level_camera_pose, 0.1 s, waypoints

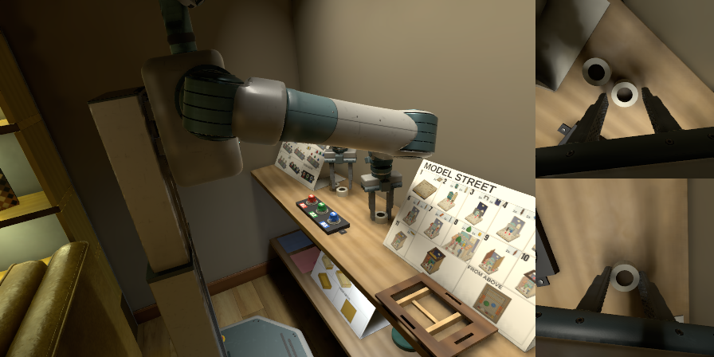R 330 629 938, 0 100 0, 100 0 4, 48. L 242 607 1173, 0 100 0, 94 0 -34, 61. Base. Camera 652, -6 41 91, 99 14 0
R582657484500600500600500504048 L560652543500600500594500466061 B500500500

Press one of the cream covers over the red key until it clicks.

R582657484500600500600500504037 L560657543500600500594500465061 B500499500
